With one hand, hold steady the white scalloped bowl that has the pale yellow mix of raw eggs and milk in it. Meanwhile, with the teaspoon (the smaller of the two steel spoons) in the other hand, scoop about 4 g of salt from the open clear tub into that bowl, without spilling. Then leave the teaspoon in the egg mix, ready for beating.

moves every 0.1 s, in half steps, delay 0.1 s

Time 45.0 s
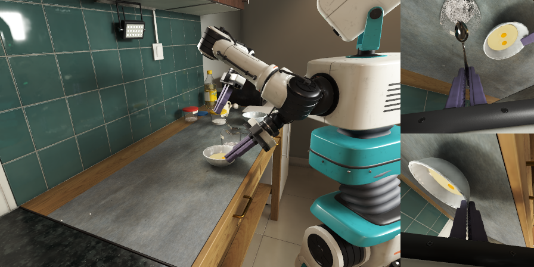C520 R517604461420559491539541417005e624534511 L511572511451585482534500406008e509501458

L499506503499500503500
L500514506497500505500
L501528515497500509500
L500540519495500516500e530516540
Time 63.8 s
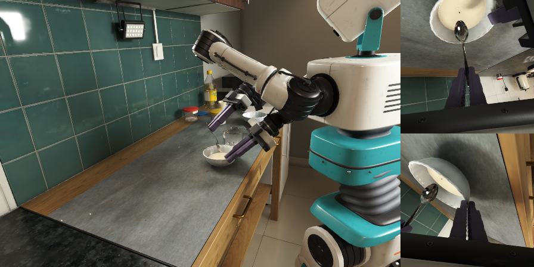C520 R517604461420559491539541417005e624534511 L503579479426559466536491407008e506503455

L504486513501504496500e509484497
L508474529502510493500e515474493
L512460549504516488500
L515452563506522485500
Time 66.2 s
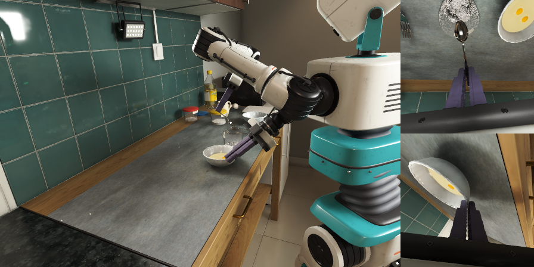C520 R517604461420559491539541417005e624534511 L513572520449585509482500402008e505502453

L502514493500500506500
L502528487502500512500
L503540482503500516500
L506548481503500522500
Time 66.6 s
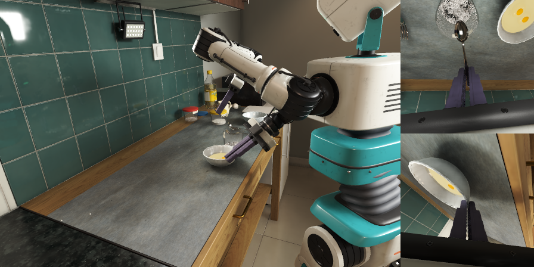C520 R517604461420559491539541417005e624534511 L513575518445583510482500402008e505502454

L509546484504500524500
L511540490503500522500
L510532492502500518500
L505528496501500508500e518508523
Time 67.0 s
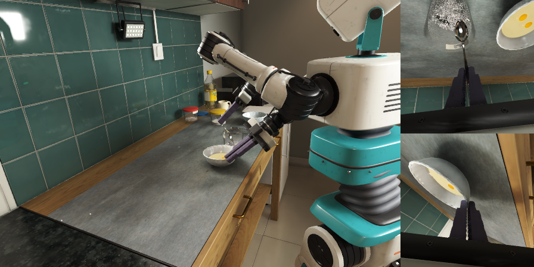C520 R517604461420559491539541417005e624534511 L515585515432572512482500402008e510505461

L501526497499500498500
L501520497498498488500
L503516497498494482500
L507512496497492480500
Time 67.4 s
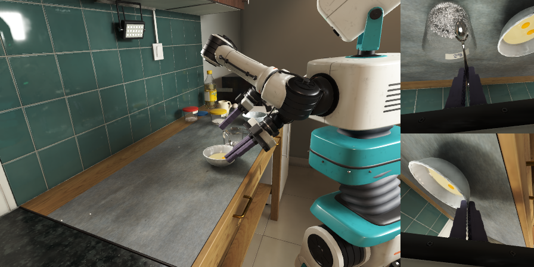C520 R517604461420559491539541417005e624534511 L516590514431572512483500401008e511507464

L509510495497490480500
L511510494498486482500
L510508492499482485500
L509506491501474489500
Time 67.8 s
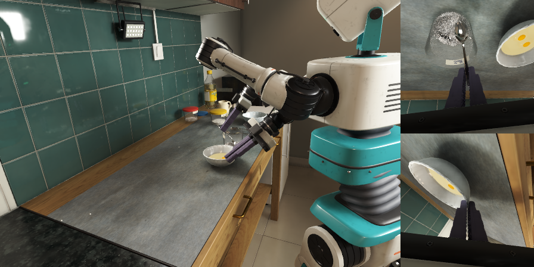C520 R517604461420559491539541417005e624534511 L517593513442581505491500400008e507509461

L509504489500466494500
L511502490499464498500
L511500490500464500500e520500521
L510500492500468500500
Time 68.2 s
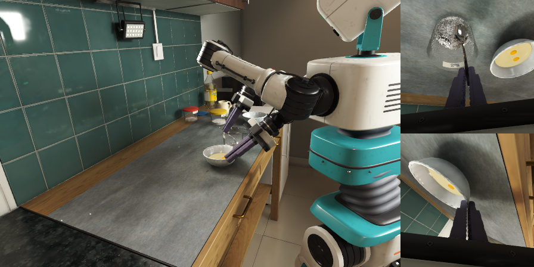C520 R517604461420559491539541417005e624534511 L519594511446584492514500401008e508511464

L508500497501474497500
L504504501501480497500
L501504504501484497500
L499504504503488495500
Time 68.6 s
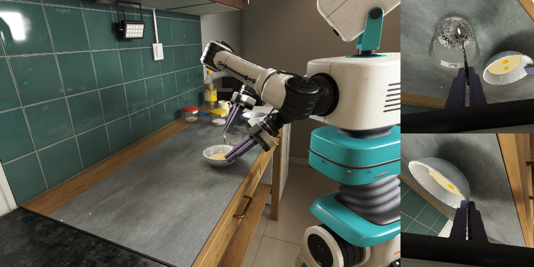C520 R517604461420559491539541417005e624534511 L521594510450585482534500406008e511512466

L497504505504490494500
L501502504504494492500
L505500503504498492500
L502498499505500490500
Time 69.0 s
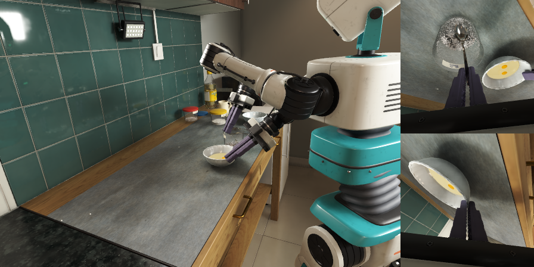C520 R517604461420559491539541417005e624534511 L521595511456587480541500409008e510513466

L497496497506502487500
L492496494509500482500
L489498493509500478500
L489498493511500471500
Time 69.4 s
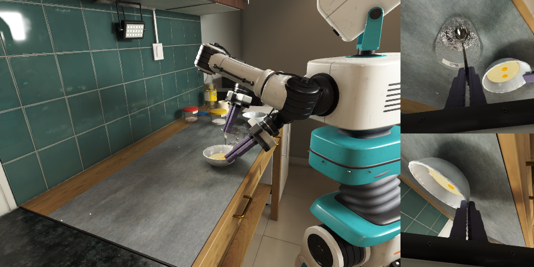C520 R517604461420559491539541417005e624534511 L521594510464592484541501409008e504513460

L487498494515500468500
L487500494515500468500
L487502494515500468500e460520431
L490504495516500465500e465524432
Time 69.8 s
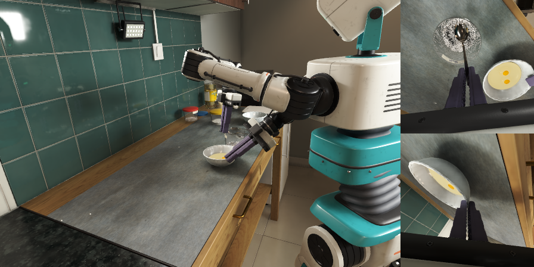C520 R517604461420559491539541417005e624534511 L518594509486599494541500409008e494517446

L490504495516500465500
L489504497516500465500
L486498496515500468500
L478484491512502473500
